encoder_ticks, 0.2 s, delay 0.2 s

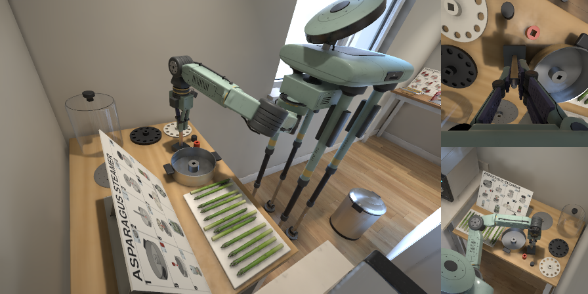R joints -34 111 78 100 -113 -97 -94, 675 -162 974, 0 1 -100, -41 91 1, 11. Torso joints 605. Base. Camera 925 543 1423, -45 -67 -59, -87 47 12
1660,3316,2939,3186,759,940,978,11,605,0,0,2048

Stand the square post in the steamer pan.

1663,3327,2924,3169,748,923,983,9,605,0,0,2048
